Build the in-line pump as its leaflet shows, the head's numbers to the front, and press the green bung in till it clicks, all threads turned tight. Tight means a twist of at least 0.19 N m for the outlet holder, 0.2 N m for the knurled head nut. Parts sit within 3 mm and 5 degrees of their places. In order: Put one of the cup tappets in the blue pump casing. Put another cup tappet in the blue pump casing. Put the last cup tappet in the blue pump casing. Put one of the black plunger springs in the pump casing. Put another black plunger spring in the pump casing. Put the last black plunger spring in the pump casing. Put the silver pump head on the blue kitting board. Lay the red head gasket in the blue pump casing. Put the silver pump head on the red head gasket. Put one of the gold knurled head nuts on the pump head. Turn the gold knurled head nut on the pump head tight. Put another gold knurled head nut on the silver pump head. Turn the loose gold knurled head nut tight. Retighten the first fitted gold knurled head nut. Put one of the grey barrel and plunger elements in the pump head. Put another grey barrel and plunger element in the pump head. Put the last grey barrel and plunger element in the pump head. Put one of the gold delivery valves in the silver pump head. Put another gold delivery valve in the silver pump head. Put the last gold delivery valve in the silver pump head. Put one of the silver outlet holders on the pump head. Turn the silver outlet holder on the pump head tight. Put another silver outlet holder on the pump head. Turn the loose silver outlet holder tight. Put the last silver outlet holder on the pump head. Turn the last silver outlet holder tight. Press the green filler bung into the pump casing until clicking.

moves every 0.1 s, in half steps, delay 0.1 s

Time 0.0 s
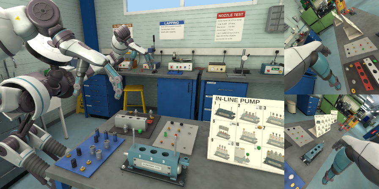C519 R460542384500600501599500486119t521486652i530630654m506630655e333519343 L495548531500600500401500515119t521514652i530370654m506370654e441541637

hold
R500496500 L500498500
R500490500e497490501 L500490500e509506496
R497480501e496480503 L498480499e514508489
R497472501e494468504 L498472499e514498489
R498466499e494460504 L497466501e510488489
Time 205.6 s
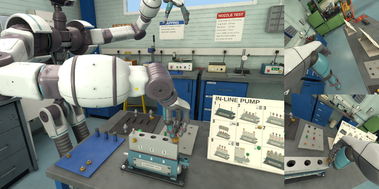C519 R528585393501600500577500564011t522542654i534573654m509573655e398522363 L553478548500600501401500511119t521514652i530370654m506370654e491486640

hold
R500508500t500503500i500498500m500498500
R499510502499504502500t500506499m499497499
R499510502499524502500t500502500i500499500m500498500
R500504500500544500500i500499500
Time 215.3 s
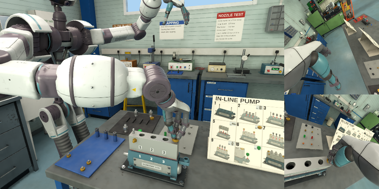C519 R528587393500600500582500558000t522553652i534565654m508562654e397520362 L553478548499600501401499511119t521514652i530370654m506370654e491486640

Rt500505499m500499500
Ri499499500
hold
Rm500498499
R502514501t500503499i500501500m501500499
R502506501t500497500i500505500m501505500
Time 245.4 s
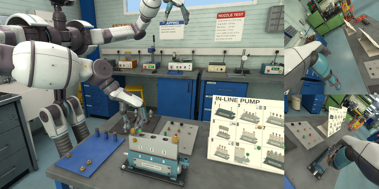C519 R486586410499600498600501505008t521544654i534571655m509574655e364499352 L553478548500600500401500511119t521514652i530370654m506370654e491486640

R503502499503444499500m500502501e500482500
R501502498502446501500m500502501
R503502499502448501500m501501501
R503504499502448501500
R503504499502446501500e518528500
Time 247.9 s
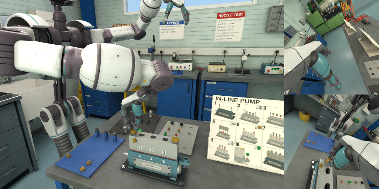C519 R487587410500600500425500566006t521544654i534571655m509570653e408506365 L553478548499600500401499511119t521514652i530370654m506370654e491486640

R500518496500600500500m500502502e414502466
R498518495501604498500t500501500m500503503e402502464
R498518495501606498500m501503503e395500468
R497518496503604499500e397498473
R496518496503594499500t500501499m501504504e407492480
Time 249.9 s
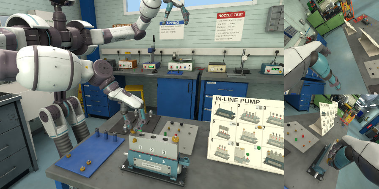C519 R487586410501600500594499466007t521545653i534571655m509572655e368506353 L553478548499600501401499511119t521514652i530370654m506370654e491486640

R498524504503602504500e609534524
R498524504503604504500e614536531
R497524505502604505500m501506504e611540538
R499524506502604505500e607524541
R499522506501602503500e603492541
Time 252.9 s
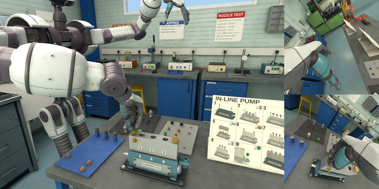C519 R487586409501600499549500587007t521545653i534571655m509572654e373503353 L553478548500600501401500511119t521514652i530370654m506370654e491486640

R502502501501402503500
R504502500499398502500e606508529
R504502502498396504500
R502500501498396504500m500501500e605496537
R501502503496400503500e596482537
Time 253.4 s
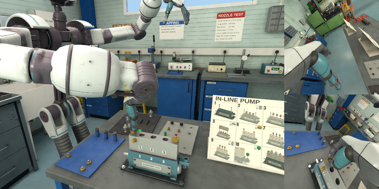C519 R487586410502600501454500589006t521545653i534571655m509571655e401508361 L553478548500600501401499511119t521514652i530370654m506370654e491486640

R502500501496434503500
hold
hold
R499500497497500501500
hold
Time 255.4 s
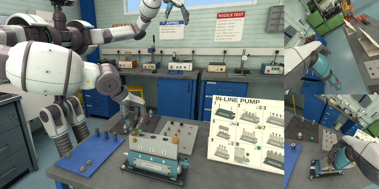C519 R487587410500600499576500565005t521545653i534571655m509569653e368500353 L553478548499600500401499511119t521514652i530370654m506370654e491486640

R493520501502554501500m501508505e474524498
R493520501501554503500e478546500
R493520501501556503500t501500500m501509505e484552501
R493522501501560503500e496544503
R495522502502566501500t500499500
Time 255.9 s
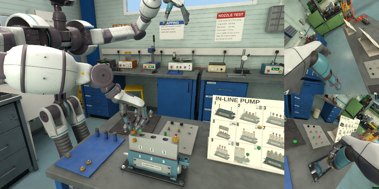C519 R487587410501600500599499514005t522546653i534571655m509571654e362508353 L553478548499600501401499511119t521514652i530370654m506370654e491486640

R496522503502570501500
R496522503501578503500
R496522503501590503500m500507505e572530509
R496522503501598503500e593532515
R498522504501604503500e607534523
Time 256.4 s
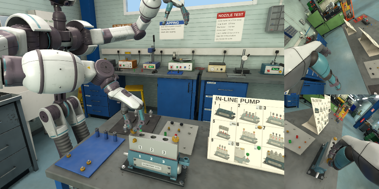C519 R487587410501600500587499452006t522545653i534571655m509572654e370513354 L553478548500600501401499511119t521514652i530370654m506370654e491486640

R498522504503606504500e616528532
R498522504503604504500e613532537
R497522505502604505500e611516538
R500522504502604505500m501508505e611478538
R501514503500576504500e582456528
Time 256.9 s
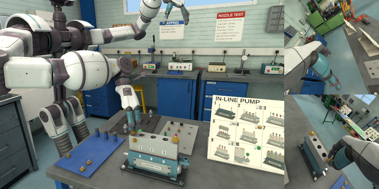C519 R486587410501600501500501400005t522545653i534571655m509570654e403516363 L553478548499600501401499511119t521514652i530370654m506370654e491486640

R501504503499536502500e540462514
R500502500499482502500
R499504497502432501500e457468478
R497506496502404501500m501507502
R496506498501396498500m501506502
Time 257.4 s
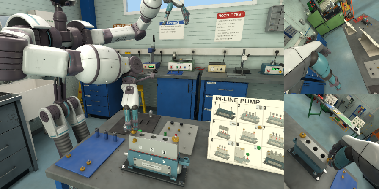C519 R487586410499600500508500400007t522545653i534571654m509573657e400506361 L553478548499600500401499511119t521514652i530370654m506370654e491486640

R499506497501396498500m501505501
R499506497501396498500
R499506497503398499500e385486476
R498506499503400499500m500503501
R499504497504408497500
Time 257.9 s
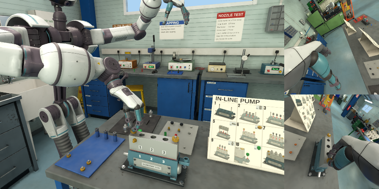C519 R486586410498600499586501448008t522545653i534571655m510574656e374502354 L553478548500600500401500511119t521514652i530370654m506370654e491486640

R499506497504418497500m500501500e437484493
R501506498504426500500m500501500
R501504498504434500500m500501500
R500504500504440500500m500501500
R500502500503444499500m500501501
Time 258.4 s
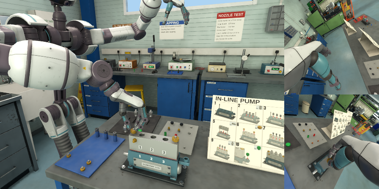C519 R486587410499600499599501511007t522545653i534571655m509573655e365498352 L553478548500600501401499511119t521514652i530370654m506370654e491486640

R501502498503446499500m500500501e509484500
R503502499503448499500
R503502499502448501500
R503502499502446501500e517528502
R502502501502446501500e519548503
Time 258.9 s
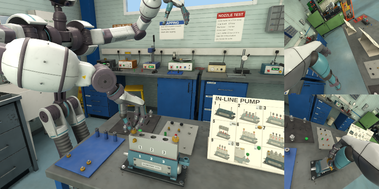C519 R487586410500600499579500561006t522545653i534571655m509572655e367498353 L553478548500600501401500511119t521514652i530370654m506370654e491486640

R498504499501440503500m500499499e529554505
R499504497501430503500
R501502498501420503500
R504502502501410503500
R504502502501400503500e601512522
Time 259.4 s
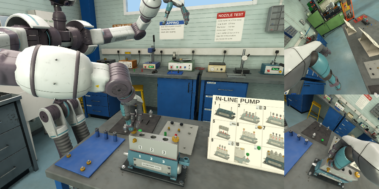C519 R486586409501600500534500594006t522545653i534571654m509572655e376507354 L553478548500600501401500511119t521514652i530370654m506370654e491486640

R504502502498396504500
R502500501498396504500e606500533
R501500503498396504500e603490536
R502500501496404503500e591480537
R502500501496440503500
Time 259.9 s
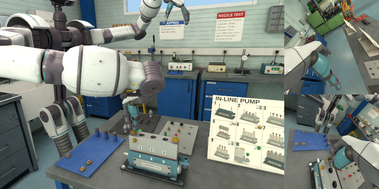C519 R487587409502600501444500583006t522545653i534571654m509571654e401508362 L553478548500600501401500511119t521514652i530370654m506370654e491486640

R500498500496478503500
hold
hold
R501500498499500502500
hold
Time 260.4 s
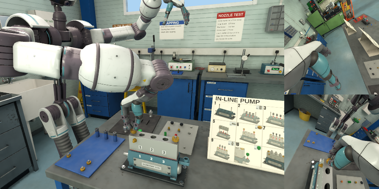C519 R487586409501600500424500565006t522545653i534571654m509571654e408507365 L553478548499600501401499511119t521514652i530370654m506370654e491486640

R502506501
R500514500
R498520499500522500500
R499518497498564499500e453508478
R500518496500594500500m500502502e423506466
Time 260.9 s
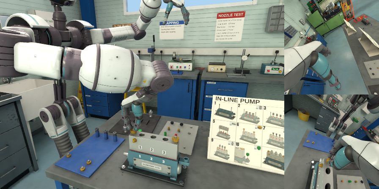C519 R487587410500600500428500569005t522545653i534571655m509570653e407508365 L553478548499600500401499511119t521514652i530370654m506370654e491486640

R498518495500604500500e406506464
R498516495501606498500m500503503e398502467
R498518495501604498500m500504504e394496471
R496518496503600499500t500501501e402494477
R496518496503590499500e414492484
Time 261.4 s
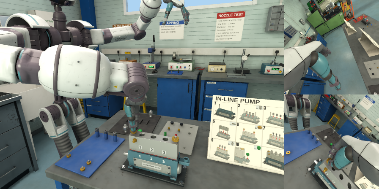C519 R487587410500600499520501598005t522544653i534571654m508569653e380506355 L553478548499600500401499511119t521514652i530370654m506370654e491486640

R496518496503582499500m501505504e428488488
R495518497503572499500m501506505e444488492
R495520497500562500500e462488495
R494520499500556500500
R494520499502554501500m501507504
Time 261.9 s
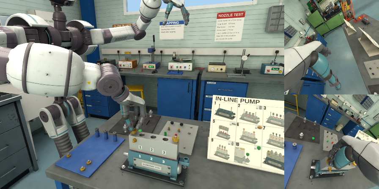C519 R487587410500600499577500563005t521545654i534571655m509569654e366501352 L553478548499600500401499511119t521514652i530370654m506370654e491487640

R493522501502554501500t501500499e476518499
R493522501502556501500t501500499m501508504e479534501
R493522501501558503500m501508505
R493520501501560503500
R495522502501564503500
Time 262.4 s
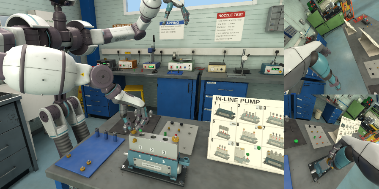C519 R487587410501600499599499517006t521545653i534571655m509571654e362506352 L553478548499600501401499511119t521514652i530370654m506370654e491486640

R496522503502568501500
R496522504502574501500
R496522504501586503500m501507505e563526507
R496522504501598503500e589528514
R497522505501602503500e604534521
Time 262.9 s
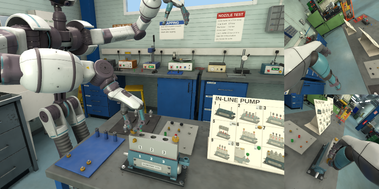C519 R487587410501600500590499457006t522545653i534571655m509571654e370510353 L553478548499600501401499511119t521514652i530370654m506370654e491486640

R498522504503604504500e611540529
R500524504503604504500e612542536
R499524506502604505500e610530540
R499524506502604505500m500507504e610490540
R500520504501588503500e594460532
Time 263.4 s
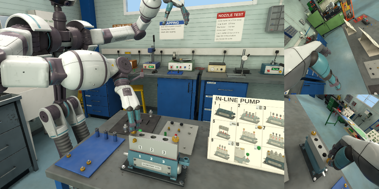C519 R487587410502600500516500401006t522545653i534571655m509571655e396517361 L553478548500600501401499511119t521514652i530370654m506370654e491486640

R503508504501548503500e554460518
R501502503501500503500e513470502
R498502499501448503500e470470485
R497504496500410500500
R497506496501396498500m501505501
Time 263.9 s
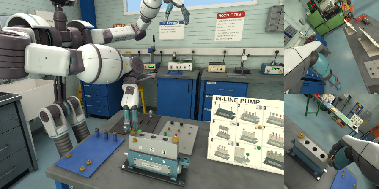C519 R487586410499600500501500400007t522545653i534571655m509573657e402506362 L554478548499600500401499511119t521514652i530370654m506370654e491486640

R496506498503396499500
R498506499503396499500m500503500
R501506498501396498500e385484471
R500504500501398498500m500501500
R498504499503404499500m500501501
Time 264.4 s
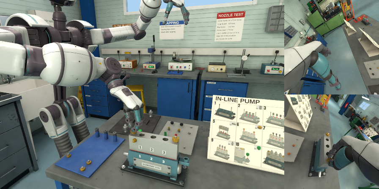C519 R486587410499600499577500436007t522545653i534571654m509574655e380502355 L553478548500600500401499511119t521514652i530370654m506370654e491486640

R499504497504416497500m500500501e428486491
R499504497505426498500
R500504500504430500500m501500500
R500504500504438500500
R501504498503444499500e497482501
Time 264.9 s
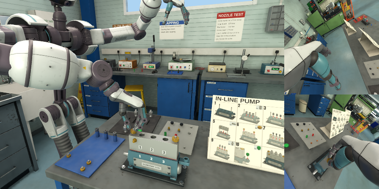C519 R486587410499600499599501513006t522545653i534571655m509572655e364498352 L553478548500600500401500511119t521514652i530370654m506370654e491486640

R501502498503448499500m500501501
R503502499503448499500
R501504498502448501500
R501504498502448501500m500500499e515518501
R502502501502446501500e520538501
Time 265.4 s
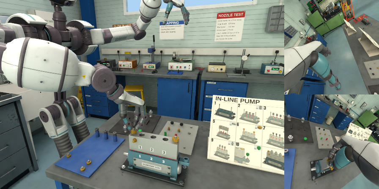C519 R486587410501600499581500558006t522545653i534571654m509572655e367497353 L553478548499600501401499511119t521514652i530370654m506370654e491486640

R502502501502442501500
R500502500501434503500
R501500498501428503500
R502502501501418503500
R502502501501406503500e593514520
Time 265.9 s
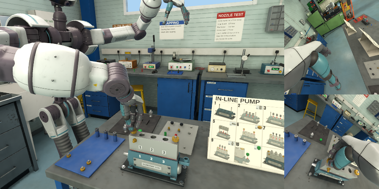C519 R487587409501600500534500594006t522545653i534571654m509572654e379505354 L553478548500600501401500511119t521514652i530370654m506370654e491486640

R504500502501398503500
R504500502498396504500e609504533
R501504503498396504500
R504500502496396503500e599494539
R501500503498418504500
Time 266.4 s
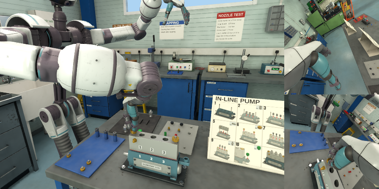C519 R487587409502600501444500583006t522545653i534571654m509572654e404506363 L554478548499600501401499511119t521514652i530370654m506370654e491486640

R501498503498460504500
R498502499496490503500
hold
hold
hold
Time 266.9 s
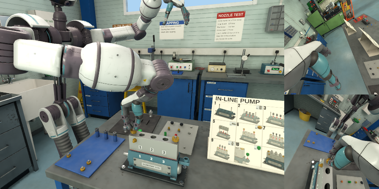C519 R487586409500600500424500565006t522545653i534571654m509572654e408505365 L553478548499600501401499511119t521514652i530370654m506370654e491486640

R502512501
R502520501500506500500
R500518500500542500500m500500501e471506487
R499516497500582500500e437506473
R497516496500600500500t499500501m500502503e414508466
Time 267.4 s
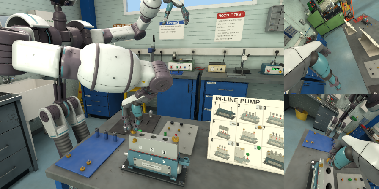C519 R487587410500600500432500574005t522545653i534571654m509570652e406506364 L553478548499600500401499511119t521514652i530370654m506370654e491486640

R497516496500604500500e402506464
R498518495503606499500e395500468
R498518495503604499500m500504504e395496472
R496518496503594499500m500505504e407492480
R495518497503586499500m500505504e420490485
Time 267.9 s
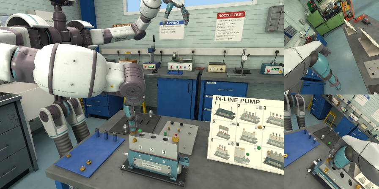C519 R487587410500600499529501596005t521544654i534571654m509569653e378504354 L553478548499600500401499511119t521514652i530370654m506370654e491487640

R495518497501576498500t500500499m500506504e436486490
R495520497501566498500e452488494
R495520497502558501500m501507504e466488496
R494520499502554501500t500501500m501507505
R494520499502552501500m501508505
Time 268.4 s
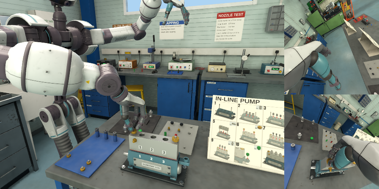C519 R487587410500600499577500564005t521544653i534571654m508569653e368500353 L553478548499600500401499511119t521514652i530370654m506370654e491487640

R493520501502554501500t501501500e478526500
R493520501501554503500m501508505e478546500
R493520501501556503500m501509505e484554501
R495522502501560503500m501508505e496546503
R495522502502566501500m501508505e510534503
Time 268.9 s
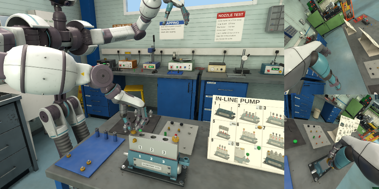C519 R487587410501600500599499514006t521545653i534571654m509571654e362508352 L553478548499600501401499511119t521514652i530370654m506370654e491487640

R495520502502570501500
R496522503501578503500m501508505
R496522503501590503500
R498522504501598503500e592534517
R498522504501602503500e609530524
